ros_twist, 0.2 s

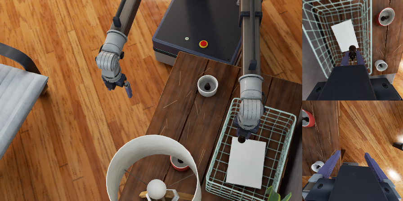R 818 -69 241, 0 0 -100, 0 -100 0, 80. L 808 435 240, 0 0 -100, 0 -100 0, 21. Camera 1329 470 1636, -34 -26 -90, -41 90 -11

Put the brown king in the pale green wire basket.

right_twist: {linear: {x: 0.000, y: 0.000, z: 0.000}, angular: {x: 0.00, y: 0.00, z: 0.00}}
right_gripper: {position: 0.080}
left_twist: {linear: {x: 0.066, y: 0.142, z: 0.001}, angular: {x: 0.00, y: 0.00, z: 0.00}}
left_gripper: {position: 0.011}
